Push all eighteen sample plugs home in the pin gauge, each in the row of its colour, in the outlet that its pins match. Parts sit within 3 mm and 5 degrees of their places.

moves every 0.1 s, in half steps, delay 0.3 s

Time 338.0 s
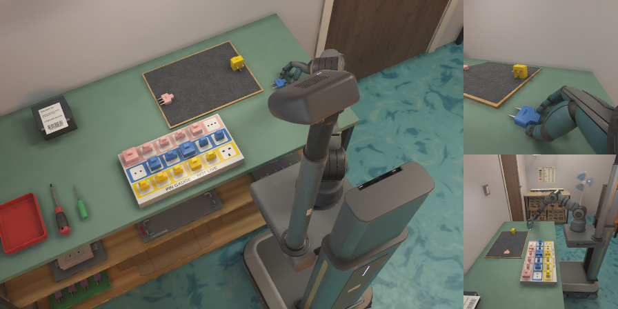C559 R537847546437572470457499590016t513519605i513560606m505536562e558764483

Rt499507499i500493499
Rt498507499i500493499
Rt498504500
Rt500513496i502487496m500500499
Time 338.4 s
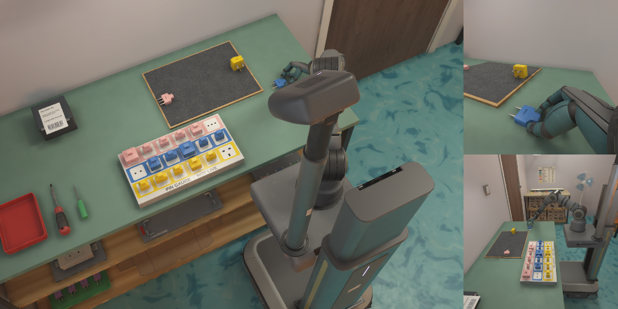C559 R537847546437572470457499590009t514523605i513554606m505536562e558764483

R500502500t501524490i504476489m500500497
R499492501t503533483i507468482
R499476501i506469482m500500497
R499448501500498500500t502530486i505470484m500500497
R499424501t501522491i504477490
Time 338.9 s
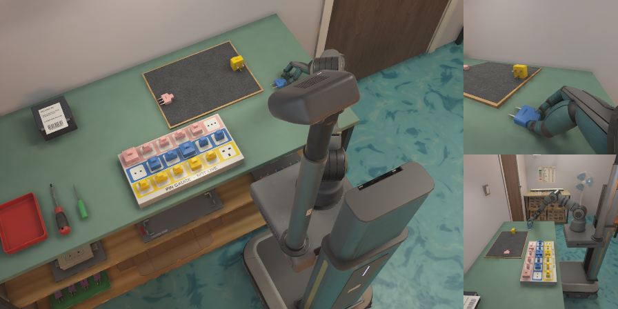C559 R537847546437572470457499590005t514527605i514551606m505537560e558764483

R493406498499498499500t500515495i503484494m500500497
R485402492499496496500
R456414478499488490500t502519493i503480492m500500498e464442457
R423432459501480480500t502523491i503477490m500500498
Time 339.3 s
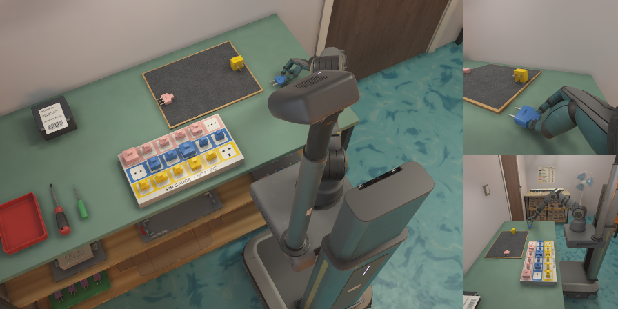C559 R537839546437572470456499590005t514527605i514551606m505537557e557758480

R383452436503468470500t503526489i502474487m500500498
R355466418506458462500t505528487i501472485m500501498
R342474406514450455500t507531485i504469483
R334478400519446453500t507532484i505468482
